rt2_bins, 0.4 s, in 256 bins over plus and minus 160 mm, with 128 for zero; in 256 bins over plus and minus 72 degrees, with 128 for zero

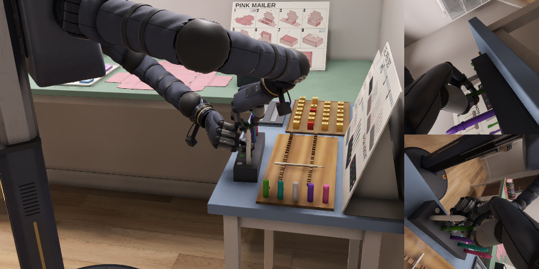R 416 -304 128, 29 40 -87, -81 58 -1, 0, tips 12 40 124, 24 55 125, 6 54 125, -9 40 59, -21 41 54. L 416 -297 68, 70 -67 -26, 69 72 0, 0, tips 15 -38 124, 16 -56 125, 7 -45 63, -10 -43 56, -22 -42 51. Base. Camera -205 -1308 615, 40 83 -39, 89 -45 -5

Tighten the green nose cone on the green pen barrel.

0 127 129 128 128 128 70 255 128 128 128 128 128 128 128 128 128 127 129 127 128 128 127 128 128 128 128 128 128 254 128 128 128 128 128 128 128 128 128 128 128 128 128 128 128 128 128 128
